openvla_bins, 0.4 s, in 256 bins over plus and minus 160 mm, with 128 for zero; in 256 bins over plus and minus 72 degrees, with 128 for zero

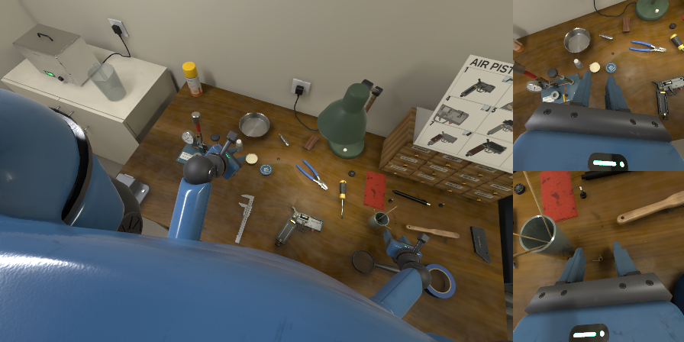R 533 254 913, 26 -26 93, 93 32 -17, 52. L -63 -50 774, 33 -22 92, 70 71 -8, 29. Base. Head 22 63. Camera 962, 0 -46 -89

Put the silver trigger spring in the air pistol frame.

128 132 135 128 131 135 46 128 128 128 128 128 128 77 128 128 128 128 128
